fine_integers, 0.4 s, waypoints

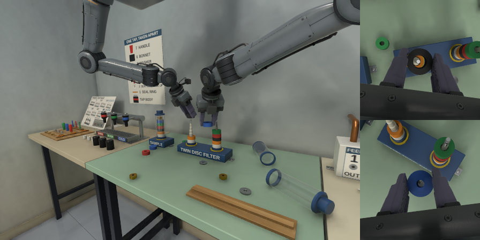R 256 -43 982, 41 34 -85, 64 -77 0, 39. L 336 94 995, 50 -18 -85, -34 -94 0, 39. Base. Camera -367 -381 1130, 78 60 -19, 60 -80 -4
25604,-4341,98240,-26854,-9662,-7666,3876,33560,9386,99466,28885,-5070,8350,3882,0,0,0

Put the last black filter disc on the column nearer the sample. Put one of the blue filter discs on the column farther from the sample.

33093,-4502,100208,-26830,-9674,-7624,2878,33507,9366,99422,28886,-5058,8347,2902,9,-1,1
